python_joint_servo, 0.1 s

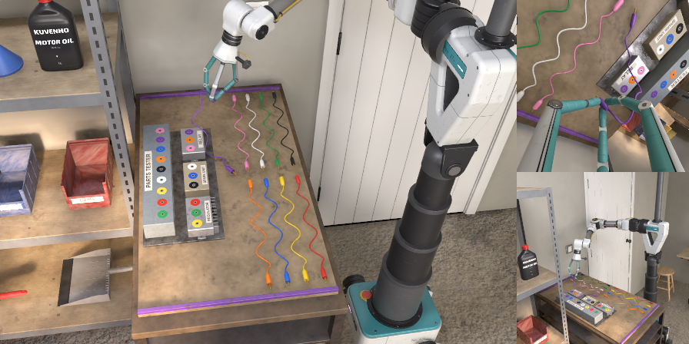R joints 90 75 -108 106 77 -56 24, 586 -459 143, 32 6 -95, 93 19 32, 9, tips 0 -12 198, 9 5 199, -9 5 199. Torso joints 541. Base. Camera 682 1005 1229, -12 -71 -70, -99 15 2
arm.servo_j([1.573, 1.305, -1.884, 1.847, 1.336, -0.972, 0.422])
arm.gripper.move(0.009)
arm.move_thumb(0.000, -0.012, 0.198)
arm.move_index(0.009, 0.005, 0.199)
arm.move_middle(-0.009, 0.005, 0.199)
torso.move(0.541)
base.move(0.000, 0.000, 0.000)

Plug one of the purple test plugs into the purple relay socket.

arm.servo_j([1.552, 1.176, -1.924, 1.811, 1.150, -0.890, 0.774])
arm.gripper.move(0.006)
arm.move_thumb(0.000, -0.001, 0.194)
arm.move_index(-0.013, -0.003, 0.190)
arm.move_middle(0.013, -0.006, 0.189)
torso.move(0.539)
